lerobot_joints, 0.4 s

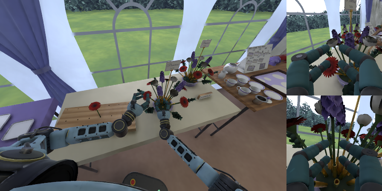R joints 20 11 -56 72 76 41 26, 590 0 160, 94 27 19, 23 -95 21, 18, tips 19 -17 131, 19 17 131, -19 16 131, -19 -16 131. L joints 20 52 -61 128 126 49 -2, 503 106 276, 96 -28 5, -28 -95 -12, 16, tips 19 16 131, 19 -16 131, -19 -16 131, -19 16 132. Torso joints 742. Base. Camera 131 21 683, 67 17 -72, 24 -97 0
{"right_j1.pos": 19.9, "right_j2.pos": 10.9, "right_j3.pos": -56.3, "right_j4.pos": 71.8, "right_j5.pos": 75.9, "right_j6.pos": 40.8, "right_j7.pos": 26.1, "right_grip.pos": 16, "right_thumb_x.pos": 19.1, "right_thumb_y.pos": -16.8, "right_thumb_z.pos": 131.2, "right_index_x.pos": 18.6, "right_index_y.pos": 17.0, "right_index_z.pos": 131.0, "right_middle_x.pos": -18.6, "right_middle_y.pos": 16.5, "right_middle_z.pos": 131.1, "right_ring_x.pos": -18.6, "right_ring_y.pos": -16.4, "right_ring_z.pos": 131.3, "left_j1.pos": 20.0, "left_j2.pos": 51.9, "left_j3.pos": -61.4, "left_j4.pos": 127.6, "left_j5.pos": 125.7, "left_j6.pos": 49.1, "left_j7.pos": -2.1, "left_grip.pos": 15, "left_thumb_x.pos": 18.9, "left_thumb_y.pos": 16.3, "left_thumb_z.pos": 131.4, "left_index_x.pos": 18.6, "left_index_y.pos": -16.3, "left_index_z.pos": 130.9, "left_middle_x.pos": -18.6, "left_middle_y.pos": -16.3, "left_middle_z.pos": 131.1, "left_ring_x.pos": -18.6, "left_ring_y.pos": 16.1, "left_ring_z.pos": 131.5, "t1.pos": 742.1, "forward.pos": 0.0, "left.pos": 0.0, "turn_left.pos": 0.0}

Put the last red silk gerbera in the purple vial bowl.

{"right_j1.pos": 8.8, "right_j2.pos": 16.8, "right_j3.pos": -54.4, "right_j4.pos": 90.5, "right_j5.pos": 83.3, "right_j6.pos": 40.6, "right_j7.pos": 14.9, "right_grip.pos": 14, "right_thumb_x.pos": 19.1, "right_thumb_y.pos": -15.8, "right_thumb_z.pos": 131.2, "right_index_x.pos": 18.6, "right_index_y.pos": 16.0, "right_index_z.pos": 131.0, "right_middle_x.pos": -18.6, "right_middle_y.pos": 16.6, "right_middle_z.pos": 130.7, "right_ring_x.pos": -18.6, "right_ring_y.pos": -16.6, "right_ring_z.pos": 131.2, "left_j1.pos": 20.1, "left_j2.pos": 51.9, "left_j3.pos": -61.4, "left_j4.pos": 127.6, "left_j5.pos": 125.9, "left_j6.pos": 49.1, "left_j7.pos": -2.2, "left_grip.pos": 15, "left_thumb_x.pos": 18.9, "left_thumb_y.pos": 16.1, "left_thumb_z.pos": 131.4, "left_index_x.pos": 18.6, "left_index_y.pos": -16.4, "left_index_z.pos": 130.8, "left_middle_x.pos": -18.6, "left_middle_y.pos": -16.3, "left_middle_z.pos": 131.1, "left_ring_x.pos": -18.6, "left_ring_y.pos": 16.3, "left_ring_z.pos": 131.5, "t1.pos": 741.5, "forward.pos": -0.1, "left.pos": 0.0, "turn_left.pos": 0.0}
